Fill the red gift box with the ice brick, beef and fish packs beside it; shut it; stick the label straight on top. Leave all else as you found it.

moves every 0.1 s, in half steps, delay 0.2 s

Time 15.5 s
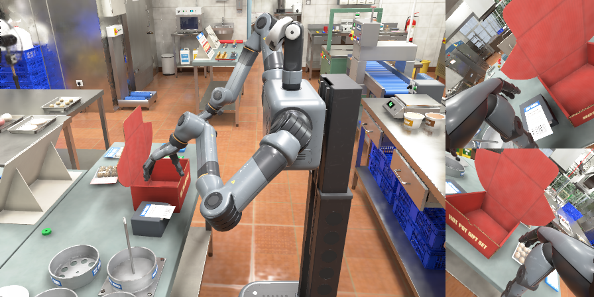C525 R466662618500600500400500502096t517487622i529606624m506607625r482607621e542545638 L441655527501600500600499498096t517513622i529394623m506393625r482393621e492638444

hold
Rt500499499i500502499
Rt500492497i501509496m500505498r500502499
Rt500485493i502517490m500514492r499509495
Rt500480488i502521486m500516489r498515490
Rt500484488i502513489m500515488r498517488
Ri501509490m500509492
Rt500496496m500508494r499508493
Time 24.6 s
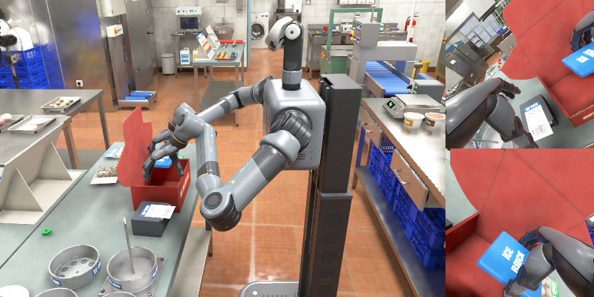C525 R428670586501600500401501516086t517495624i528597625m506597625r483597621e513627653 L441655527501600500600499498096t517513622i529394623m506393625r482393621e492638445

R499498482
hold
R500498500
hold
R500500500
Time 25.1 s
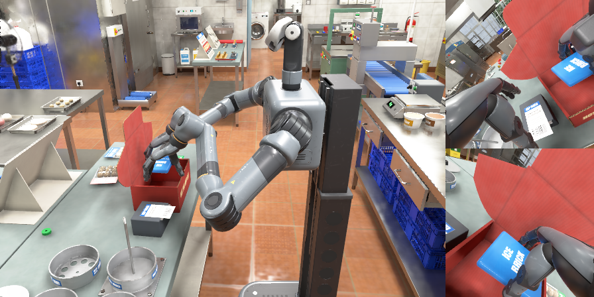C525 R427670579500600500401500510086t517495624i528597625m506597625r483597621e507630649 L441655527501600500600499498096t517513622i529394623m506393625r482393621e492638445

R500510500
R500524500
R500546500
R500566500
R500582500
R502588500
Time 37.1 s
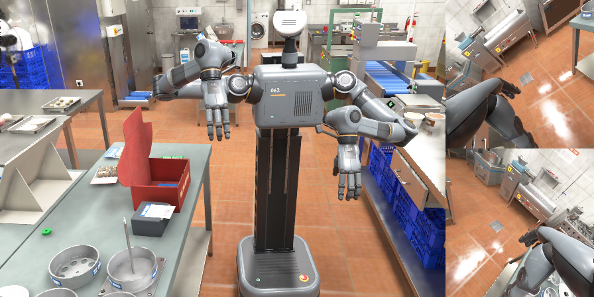C525 R492599502504599513509512401096t516486621i529606623m506608624r482608620e439591584 L589654505499598518501482598096t517513622i529394623m506393625r482393621e663635565

B431500500
B434500502
B437500503
B439500503
B444500503
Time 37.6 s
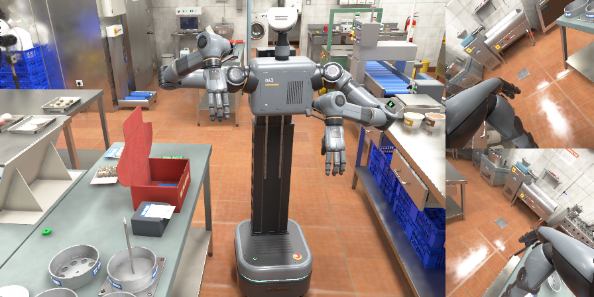C525 R492599540503599513510512401096t516486621i529606623m506608624r482608620e438591620 L589654544499598518500482598096t517513622i529394623m506393625r482393621e662635605

B448500503
B452500502
B458500502
B464500502
B470500501
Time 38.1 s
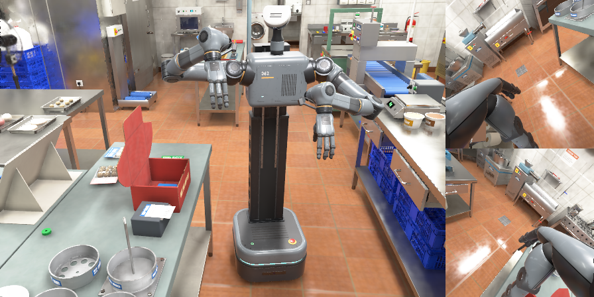C525 R492599570503599513511512401096t516486621i529606623m506608624r482608620e437591649 L588654575498598518499482598096t517513622i529394623m506393625r482393621e661635636

B475500501
B481500501
B488500501
B494500500
B499500495
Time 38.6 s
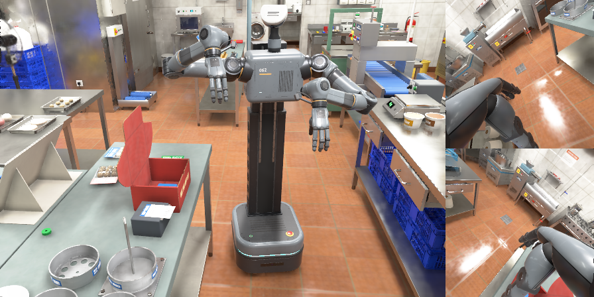C525 R492599585503599513512512401096t516486621i529606623m506608624r482608620e436591665 L588654591498598518499482598096t517513622i529394623m506393625r482393621e661635652

B500500485
B500500472
L496498503 B500500459
R495498505 B500500448
R494500503 B500500440
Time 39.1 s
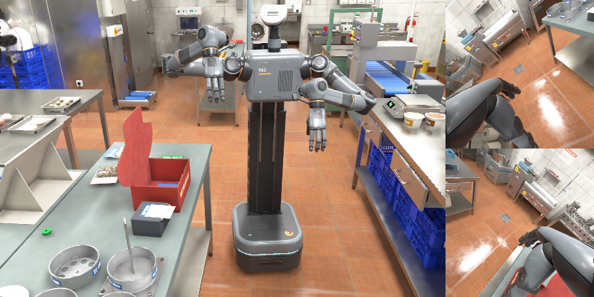C525 R487599588503599513508513401096t516486621i529606623m506608624r482608620e434591671 L584654590499598518502482598096t517513622i529394623m506393625r482393621e658635650

L498500498 B500500434
R500500502 L498500498 B501500428
B501500424
R498500502 B500500423
B499500424
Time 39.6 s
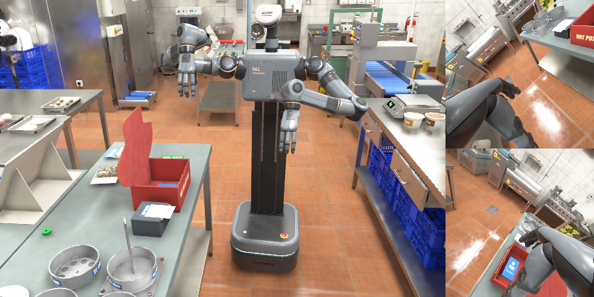C525 R459599608506599512485513402096t516486621i529606623m506608624r482608620e427591700 L554654588503598518525482595096t517513622i529394623m506393625r482393621e641635628

B500500427
B500500434
B500500442
B500500450
R504498497 L502500500 B500500461
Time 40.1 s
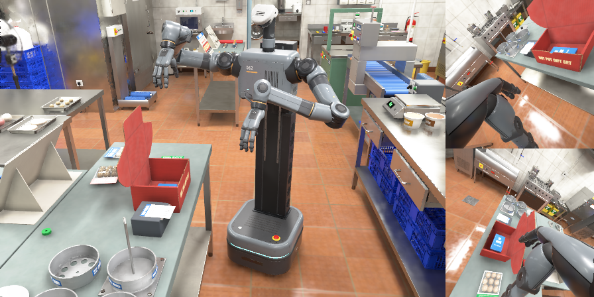C525 R433599640510599509459512410096t516486621i529606623m506608624r482608620e428591737 L519654594508598516550482585096t517513622i529394623m506393625r482393621e613635609

L502500500 B500500472
R502500498 L504500499 B500500485
R501500496 L506500497
hold
hold
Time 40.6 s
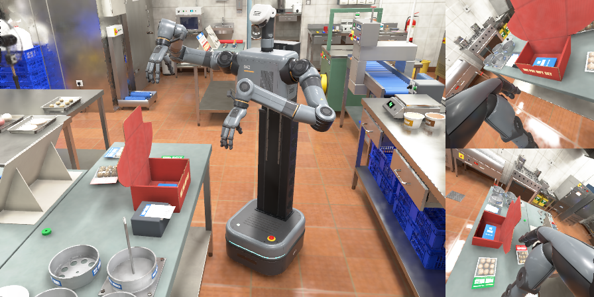C525 R425599657511599508447512416096t516486621i529606623m506608624r482608620e432591754 L503654601510598515561482577096t517513622i529394623m506393625r482393621e599635602

hold
R500500502
hold
hold
hold
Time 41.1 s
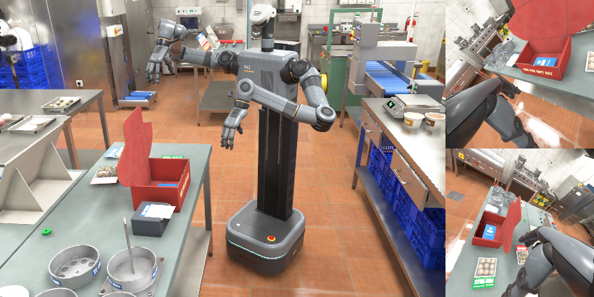C525 R425599657511599508447513416096t516486621i529606623m506608624r482608620e432591754 L504654600510598515561482577096t517513622i529394623m506393625r482393621e599635603

R500502500 L500502500
R500514500e500514500 L500514500e500514500
R500528500e500530498 L500528500e500530500
R500542500e500540500 L500542500e500540500
R500552500e501542506 L500550500e502544502
R500550500e501544504 L500550500e502544502
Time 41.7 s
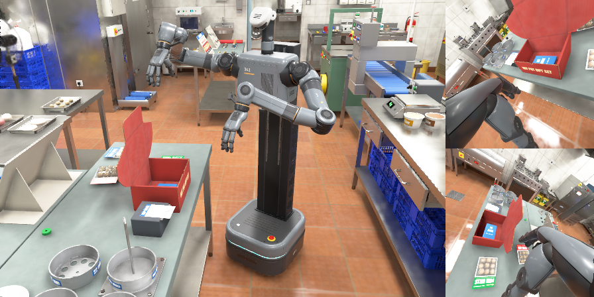C525 R425604657511599508447512416096t516486621i529606623m506608624r482608620e432595754 L504658600510598515561482577096t517513622i529394623m506393625r482393621e599639603

R500540500e500542500 L500542500e500542500
R500538500e500542500 L500540500e500542500
R500540500e500542500 L500540500e500542500
R500542500e500542500 L500542500e500542500
R500540500e500542500 L500540500e500542500
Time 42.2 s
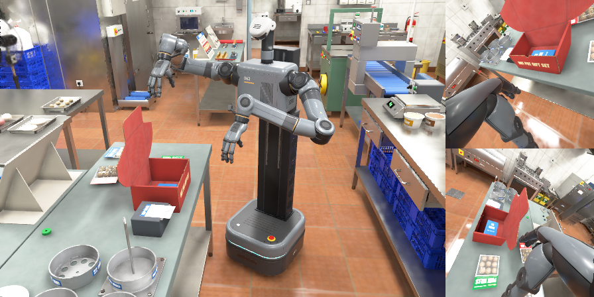C525 R425616657511599508447512416096t516486621i529606623m506608624r482608620e432606754 L504671600510598515561482577096t517513622i529394623m506393625r482393621e600650603

R500532502e499540496 L502530500e498538498
R502516502e499528494 L500516500e497526496
R502504500 L500504500
hold
hold
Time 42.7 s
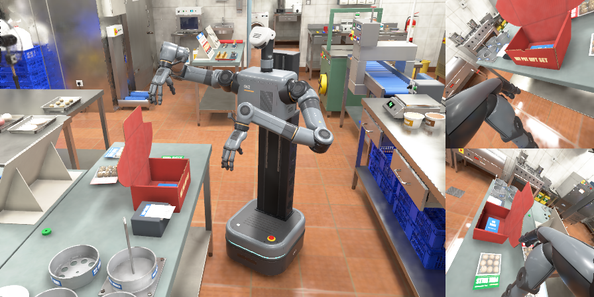C525 R425624657511599508447512416096t516486621i529606623m506608624r482608620e432617754 L504679600510598515561482577096t517513622i529394623m506393625r482393621e599661602

hold
R498502500
R487508496498504500500t501493497i501508496m500506497r499506497
R475518492496510499500t501488494i501513492m500511493r499508495
R455536484493518497500t500486493i502515491m500510493r499512492
R436552477490524497500t500491495i501511492m500510493r499510493
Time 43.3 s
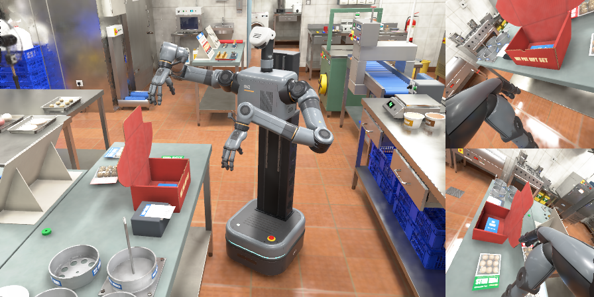C525 R424625656511599507446512417096t517484620i529607623m506610623r482610619e432617754 L504679600510598515561482577096t517513622i529394623m506393625r482393621e599661602

R419562471486530498500i501505495
R410570466483534496500t500497498
R408572467483536496500t500499499
R408574467486536498500
R408574465484536498500
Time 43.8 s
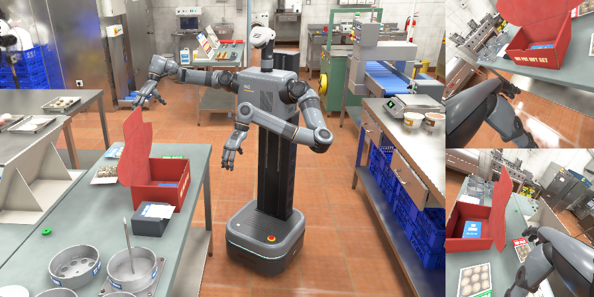C525 R406639649514599494428506431096t517470613i531622613m506624614r480623611e431624753 L504679600510598515561482577096t517513622i529394623m506393625r482393621e599661602

R408572465484536498500
R408574467484536498500
R408572467484536498500
R408572465484536498500
R410570464484536498500
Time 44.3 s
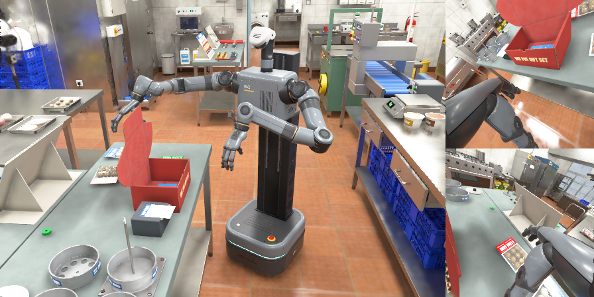C525 R380659640512596476409501458096t517469613i531622612m506624614r480623610e430636744 L504679600510598515561482577096t517513622i529394623m506393625r482393621e599661602

R419566467486534498500
R429558472488530500500
R449540479490520501500
R468524486492514501500
R485510494
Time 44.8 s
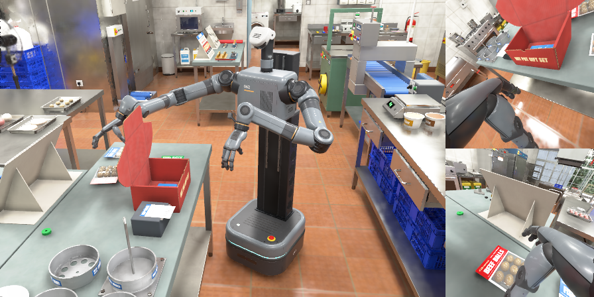C525 R357677631506592461401501488096t517469613i531622612m506624614r480623610e431647727 L504679600510598515561482577096t517513622i529394623m506393625r482393621e599661602

hold
hold
hold
R498512500
R498528498
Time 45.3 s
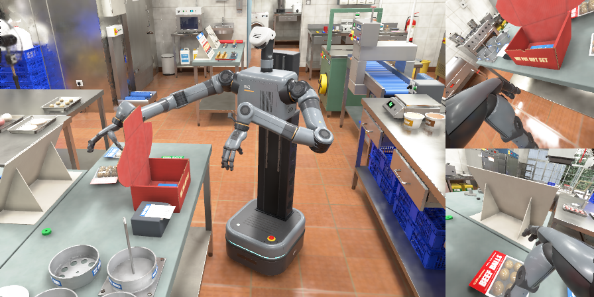C525 R353680629503591458400500494096t517469613i531622612m506624614r480623610e432648723 L504679600510598515561482577096t517513622i529394623m506393625r482393621e599661602

R497552496e505512495
R495570497
R495570497
R498566498
R500554498
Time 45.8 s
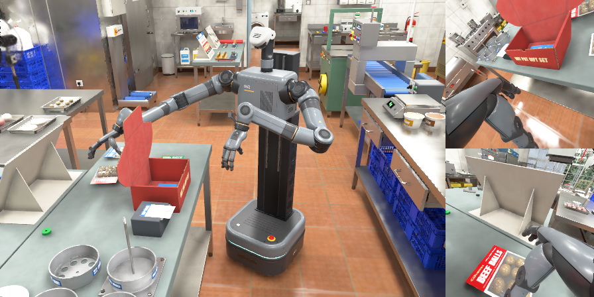C525 R352691628503591458400500494096t517469613i531622612m506624614r480623610e433651721 L504679600510598515561482577096t517513622i529394623m506393625r482393621e599661602

R502542500
R500528500
R500518500
R500506500
hold
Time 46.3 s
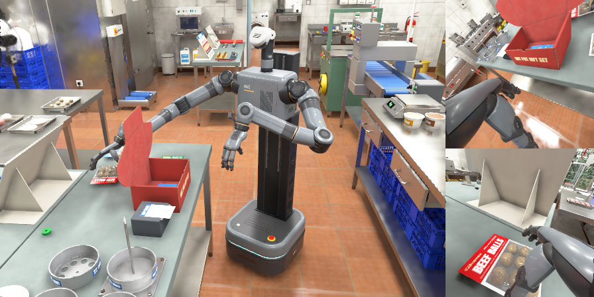C525 R352705628503591458400500494096t517469613i531622612m506624614r480623610e435656718 L504679600510598515561482577096t517513622i529394623m506393625r482393621e599661602

hold
hold
Rt500506504i500497503m500495504r501495504
hold
Ri500496504m500495504r501495504
Ri499495504m500495504r501495504
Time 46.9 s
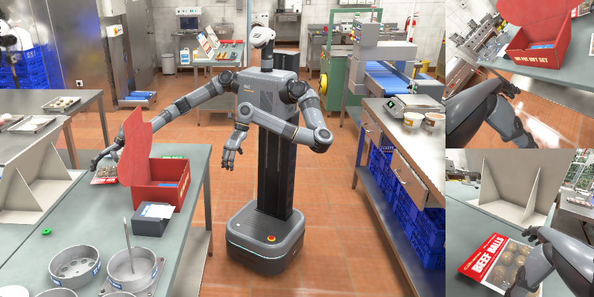C525 R352706628503591458400500494096t517472615i531621614m506621616r481621613e436657718 L504679600510598515561482577096t517513622i529394623m506393625r482393621e599661602

Rt500501500i499494504m500494503r501494503
Rt500501500i499492505m500494504r501494504
Rt500502500i499493504m500494503r501494503
Rt500504501i499492504m500495503r501495503
Rt500504502i499492503m500494502r500499500
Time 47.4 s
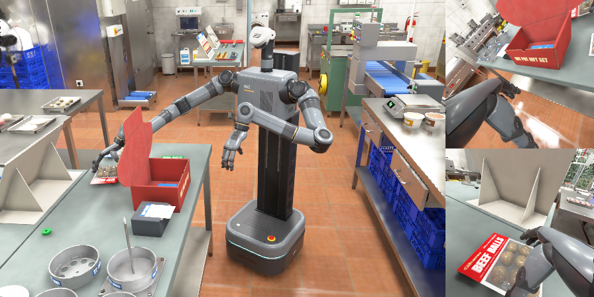C525 R352705628503591458400500494096t517477617i530612621m506613622r481612618e436656718 L504679600510598515561482577096t517513622i529394623m506393625r482393621e599661602

Rt500504502i500498500m500495501
Rt500505503m500495501
Rt500506503i500503499m500495500
Rt500505503i500503499m500494500
Rt500502500m500499500r500501500
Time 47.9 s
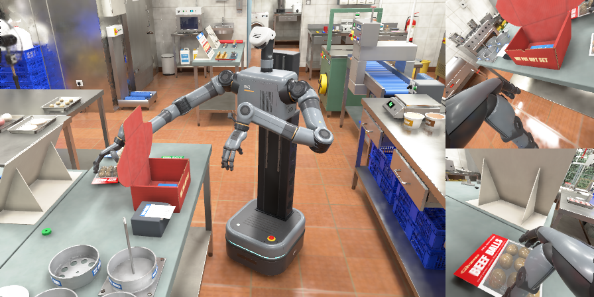C525 R352705628503591458400500494096t517483620i529607622m506605624r482610619e436656718 L504679600510598515561482577096t517513622i529394623m506393625r482393621e599661602

Rt500509502i500496501m500497501r500499500
Rt500518504i500492502m500495501r500498501
Rt500523506i499490503m500493501r500497501
Rm500491501
Rt500520505i499488505m500486501
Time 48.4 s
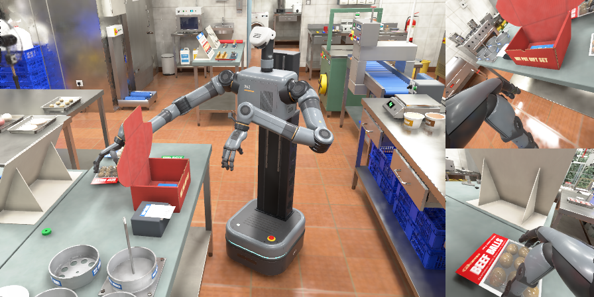C525 R352705628503591458400500494096t517486621i529606623m506605624r482609619e435656718 L504679600510598515561482577096t517513622i529394623m506393625r482393621e599661602

Rr500499501
hold
hold
Rt501521505m500487500r500497501
R500500500
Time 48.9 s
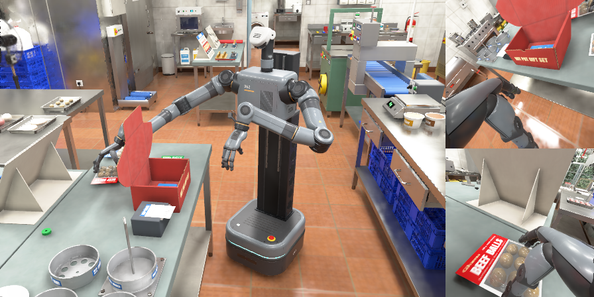C525 R351705628503590457400500494096t516486621i529606624m506605625r482608621e435656718 L504679600510598515561482577096t517513622i529394623m506393625r482393621e599661602

R500494500
R502476500r500497501
R502450502
R507426505
R518410514500496502500e482468543
R528400524498492502500
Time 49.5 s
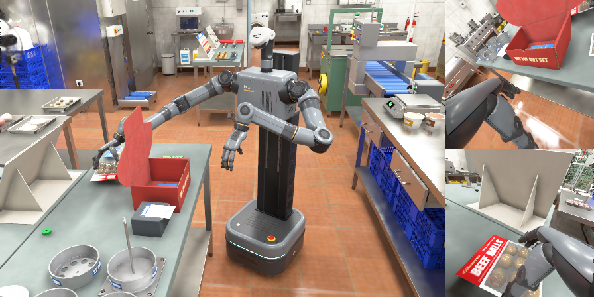C525 R352698628502591458400500494096t517485621i529605624m506604624r482606621e435655720 L504679600510598515561482577096t517513622i529394623m506393625r482393621e599661602

R539398535498488502500
R548398540499486504500
R551398543499484504500
R553398545498484502500
R553396545496484503500e502442570
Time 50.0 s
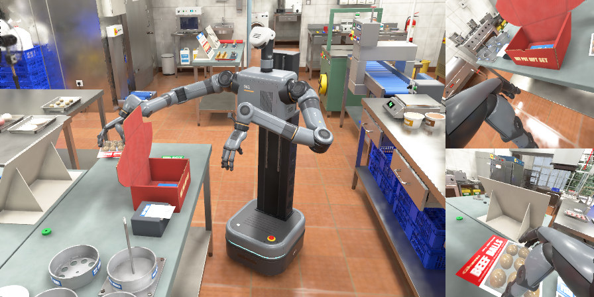C525 R361671636503590457401496485096t517485621i529605624m506604624r482606621e431647736 L504679600510598515561482577096t517513622i529394623m506393625r482393621e599661602

R553398543497484505500t502522505i500490503m500488501e508438570
R553398543499482504500
R553398545499482504500
R553398545499484504500
R554400541498484502500
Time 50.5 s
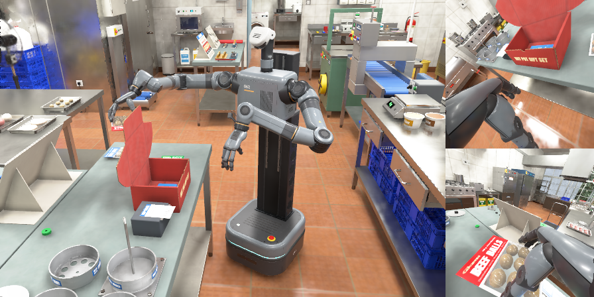C525 R376644648505589455405491471096t518485621i529605624m506604625r482605621e432632755 L504679600510598515561482577096t517513622i529394623m506393625r482393621e599661602

R555406535500484500500
R559422518502484498500
R566448495503484495500
R572474468507484489500t500521505i500491503r499499500
R573500445510484484500e487466465
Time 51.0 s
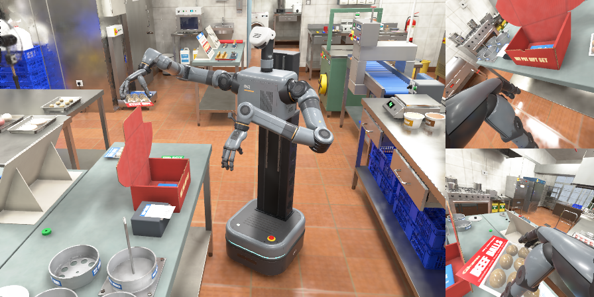C525 R392620656510589456410489458096t518485621i529605624m506604625r482605621e437621765 L504679600510598515561482577096t517513622i529394623m506393625r482393621e599661602

R575512433510484482500e468514434
R580518424510484482500e462542415
R583522419511484480500
R587524419511484480500
R588522421511482480500
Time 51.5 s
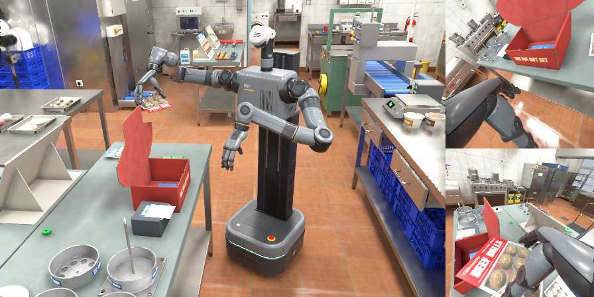C525 R413622639530590467417507444096t517485621i529604624m506603625r482605621e431620752 L504679600510598515561482577096t517513622i529394623m506393625r482393621e599660603

R586522421511482480500
R580524422512486482500
R570532423508494487500i500492502r499498500
R548540426505508493500
R521552432501524504500
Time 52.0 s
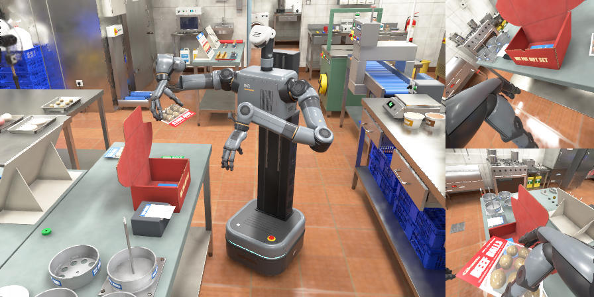C525 R437629618549585483429528435096t517485621i529604624m506603625r482605621e428626724 L504679600510598515561482577096t517513622i529394623m506393625r482393621e600660603

R497564436498538512500i500493502r499498501
R477576439495550519500
R465582438493556523500
R463582437493558523500i501493502r499499500
R465580438493558523500i501494502r499499500
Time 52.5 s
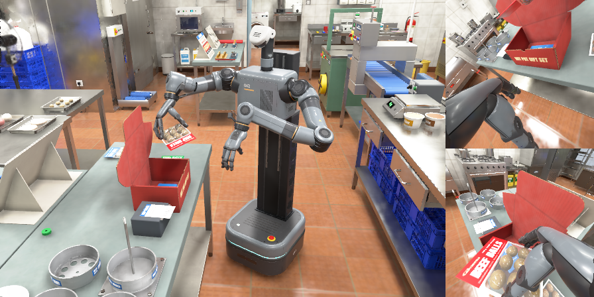C525 R437647599534589470410521461096t517484621i529603624m506603625r482604621e431631709 L504679600510598515561482577096t517513622i529394623m506393625r482393621e600660603

R470574444493552523500i501494502r499499500e533522435
R475558455495542519500i501493502r499498500e532514441
R480538471496530513500i501493502r499498501
R486522484497518507500i501493502r499498501
R493510495499508504500t501522505i501492502r499498501
